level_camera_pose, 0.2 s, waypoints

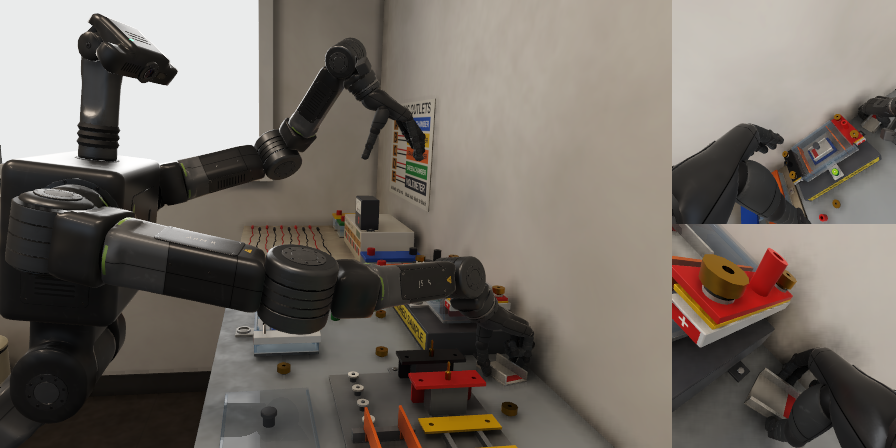R 316 423 850, 10 99 4, 92 -10 37, 48, tips 15 15 124, 24 79 125, 6 79 125, -10 40 65, -22 39 59. L 123 56 1073, 0 100 0, -99 0 -13, 96, tips 15 12 123, 21 -106 124, 4 -106 125, -13 -107 122, -28 -104 102. Base. Camera 442, 0 19 98, 100 -3 0
R579606463510599504592490537048t500500500i500500500m500500500r500500500l500500500 L531514518500600500401500487096t500500500i500500500m500500500r500500500l500500500 B500500500

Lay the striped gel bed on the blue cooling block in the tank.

R579606463510599504592490537032t501511499i500494500m500493499r500500496l501501497
